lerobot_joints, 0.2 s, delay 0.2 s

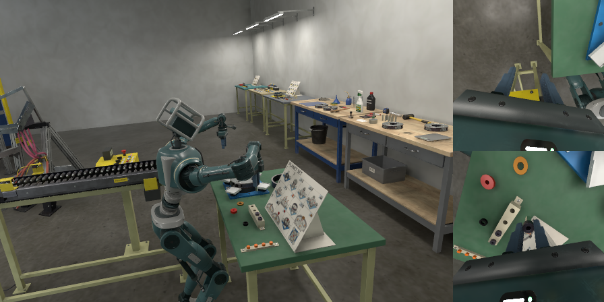R joints 116 54 -103 116 -73 91 -70, 396 -217 151, 0 0 -100, 76 64 0, 21. L joints 106 72 -84 94 -83 111 -6, 425 425 200, 0 0 -100, -49 -87 0, 50. Torso joints 351. Base. Camera -204 -1638 819, 28 91 -29, 94 -32 -8
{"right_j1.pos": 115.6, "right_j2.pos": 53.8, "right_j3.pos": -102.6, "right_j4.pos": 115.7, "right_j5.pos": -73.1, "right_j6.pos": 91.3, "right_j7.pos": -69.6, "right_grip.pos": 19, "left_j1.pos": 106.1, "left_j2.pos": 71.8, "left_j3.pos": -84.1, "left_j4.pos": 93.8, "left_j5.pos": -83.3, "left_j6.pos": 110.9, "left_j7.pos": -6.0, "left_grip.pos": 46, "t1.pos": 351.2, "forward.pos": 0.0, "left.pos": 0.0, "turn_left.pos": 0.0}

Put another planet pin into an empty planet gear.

{"right_j1.pos": 113.2, "right_j2.pos": 31.4, "right_j3.pos": -100.2, "right_j4.pos": 98.0, "right_j5.pos": -70.2, "right_j6.pos": 89.3, "right_j7.pos": -65.4, "right_grip.pos": 0, "left_j1.pos": 106.0, "left_j2.pos": 71.9, "left_j3.pos": -84.1, "left_j4.pos": 93.8, "left_j5.pos": -83.3, "left_j6.pos": 110.8, "left_j7.pos": -6.1, "left_grip.pos": 46, "t1.pos": 351.9, "forward.pos": 0.0, "left.pos": -0.1, "turn_left.pos": 0.0}
